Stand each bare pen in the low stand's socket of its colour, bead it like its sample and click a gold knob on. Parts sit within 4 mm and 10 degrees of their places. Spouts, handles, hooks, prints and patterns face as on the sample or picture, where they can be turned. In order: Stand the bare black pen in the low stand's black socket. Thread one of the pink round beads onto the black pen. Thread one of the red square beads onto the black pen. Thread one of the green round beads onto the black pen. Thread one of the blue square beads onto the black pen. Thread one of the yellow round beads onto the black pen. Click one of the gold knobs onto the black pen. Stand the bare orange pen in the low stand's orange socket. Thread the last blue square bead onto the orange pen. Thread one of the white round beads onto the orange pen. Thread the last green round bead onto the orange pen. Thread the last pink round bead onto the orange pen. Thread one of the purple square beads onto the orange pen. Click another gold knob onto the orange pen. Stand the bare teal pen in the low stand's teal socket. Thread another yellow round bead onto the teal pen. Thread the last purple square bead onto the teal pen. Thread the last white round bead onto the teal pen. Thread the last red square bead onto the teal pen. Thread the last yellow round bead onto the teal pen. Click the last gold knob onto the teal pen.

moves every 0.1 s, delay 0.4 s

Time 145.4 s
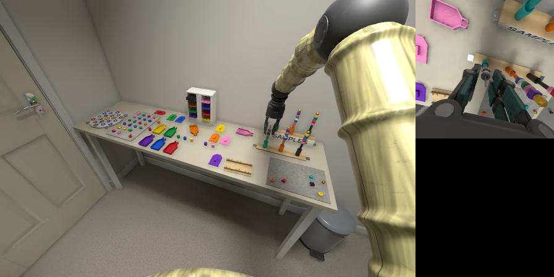C539 R585627430500600501592501462028e562504331

R507513454499513500500e493484486
R511516455499514500500e497487488
R513517455499515500500e500489490
R513516455500516500500e501490491
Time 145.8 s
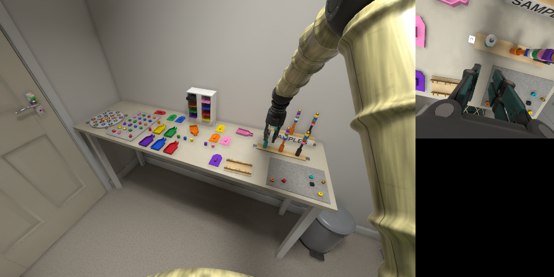C539 R582628413500600502589501455028e558493323

R512517455500516500500e502492492
R512518456499515500500e504494494
R510523461499512500500e507500500
R509526469500509500500e509505504
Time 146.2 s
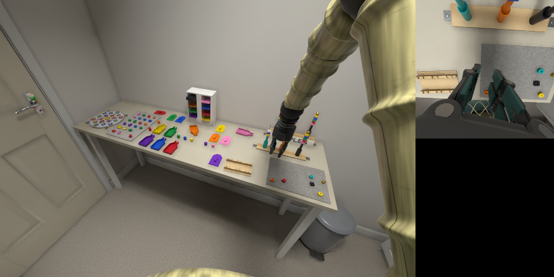C539 R587636393500600502577501436028e557488318

R506524479499506500500
R503517487499504500500
R501508495
hold
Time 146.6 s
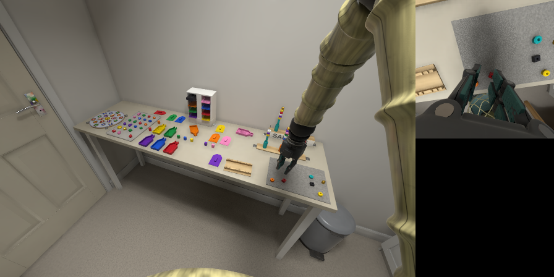C539 R591645376500600502564501423028e561487317

hold
R500509500500501500500
R500517500
R500516500
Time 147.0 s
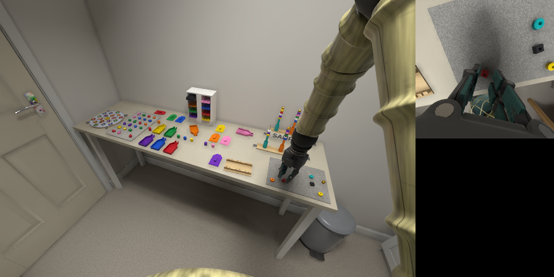C539 R592650373500600501561501421028e562489319

R500510500
hold
hold
hold
